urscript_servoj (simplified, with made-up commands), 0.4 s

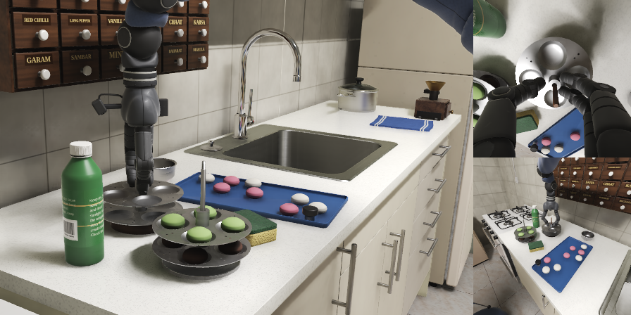R joints -47 140 38 106 -62 24 -143, 755 -360 999, -1 0 -100, 34 -94 0, 25, tips 0 -24 176, 15 24 177, -15 23 178. Torso joints 641. Camera 501 608 1307, 7 -96 -25, -100 -9 4
servoj([-0.8287, 2.4362, 0.6652, 1.8443, -1.0778, 0.4214, -2.4944])
rq_move(213)
set_thumb([0.000, -0.024, 0.176])
set_index([0.015, 0.024, 0.177])
set_middle([-0.015, 0.023, 0.178])
set_torso([0.641])

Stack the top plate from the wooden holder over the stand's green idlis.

servoj([-0.8288, 2.4351, 0.6647, 1.8450, -1.0756, 0.4190, -2.4934])
rq_move(221)
set_thumb([0.000, -0.022, 0.176])
set_index([0.015, 0.020, 0.178])
set_middle([-0.015, 0.020, 0.178])
